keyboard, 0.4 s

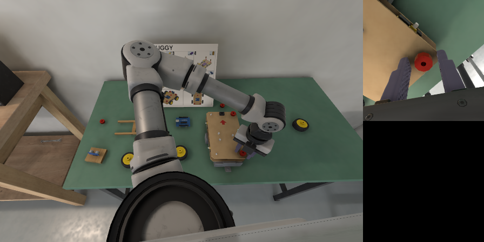R 237 553 249, -1 100 0, 82 0 -57, 37. Base. Head -7 54. Camera 634, 0 81 58, 100 0 0

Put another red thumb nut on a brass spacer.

> a1 r36 w21 q10
